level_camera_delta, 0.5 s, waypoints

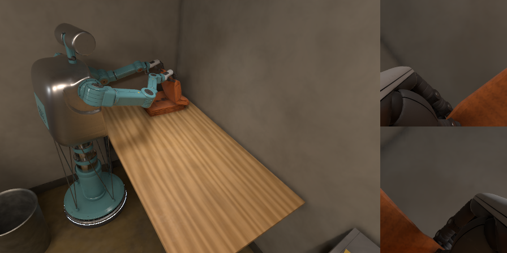R -51 712 1568, 54 68 51, 49 -74 46, 2, tips 11 32 124, 21 47 125, 4 52 128. L -162 711 1744, 57 67 47, -52 74 -43, 1, tips 19 -34 125, 22 -51 126, 5 -48 126. Base. Camera 1788, 6 59 80, 100 -10 0

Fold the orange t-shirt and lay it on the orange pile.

R491512494498500502498t509540481i496475486m502484490 L490512494498500502499t501460480i496528485m500514491 B500500500
